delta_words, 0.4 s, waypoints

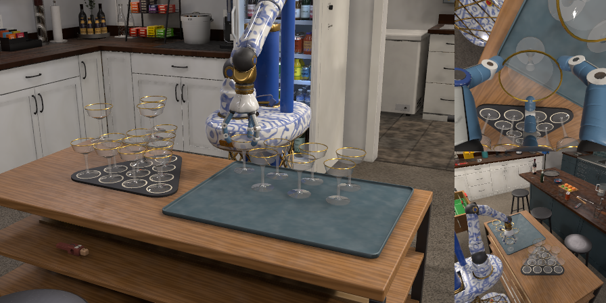R 45 517 1727, -1 100 0, -39 -1 -92, 79, tips 0 -47 146, 41 24 146, -41 24 146. Base. Camera 633, -1 31 95, 100 2 0

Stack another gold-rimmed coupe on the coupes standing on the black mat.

R left 3 up 30 away 1 close 17t500509499i487492498m513493498 B500500500
